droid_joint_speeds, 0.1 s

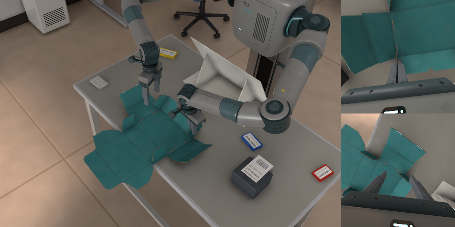R joints 89 36 -102 106 -94 78 -41, 577 -165 115, -1 0 -100, -93 -37 1, 84. L joints 78 24 -97 98 -93 83 -107, 535 75 53, -18 1 -98, -3 -100 0, 2. Torso joints 765. Base. Camera 1270 760 1285, -44 -50 -75, -76 65 1

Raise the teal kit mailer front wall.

[-0.01, -0.07, 0.01, -0.14, 0.06, 0.07, 0.30, 0.33, -0.10, -0.19, 0.09, -0.78, 0.55, 0.32, -0.55, 1.00, 0.000, 0.000, 0.000, 0.00]
